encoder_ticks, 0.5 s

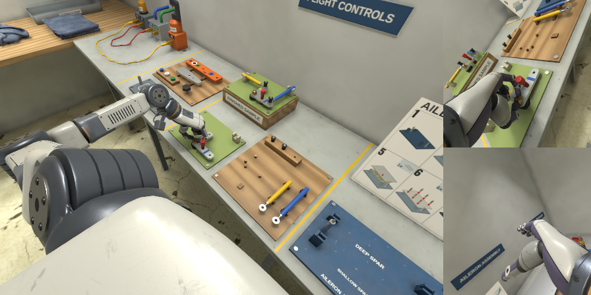R joints 32 54 23 137 28 -89 92, 477 -427 529, 94 20 -26, 29 -89 36, 96, tips 15 -12 123, 21 106 124, 4 106 125, -13 107 122, -28 104 102. L joints -39 58 35 101 93 -61 -52, 364 510 30, 0 0 -100, -82 57 -1, 1, tips 9 -35 107, 26 -57 108, 6 -45 70, -10 -42 62, -21 -41 56. Torso joints 766. Base. Head 49 50. Camera 100 58 605, 42 49 -77, 76 -65 0
2417,2657,2310,3608,2366,1032,3091,96,15,-12,123,21,106,124,4,106,125,-13,107,122,-28,104,102,1604,2702,2445,3193,3101,1359,1461,1,9,-35,107,26,-57,108,6,-45,70,-10,-42,62,-21,-41,56,766,0,0,2048,2607,2618

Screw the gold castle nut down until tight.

2417,2657,2310,3608,2366,1032,3091,96,15,-12,123,21,106,124,4,106,125,-13,107,122,-28,104,102,1605,2703,2443,3191,3101,1360,1461,9,15,-30,107,21,-64,108,6,-45,69,-10,-42,61,-21,-41,55,766,0,0,2048,2606,2618
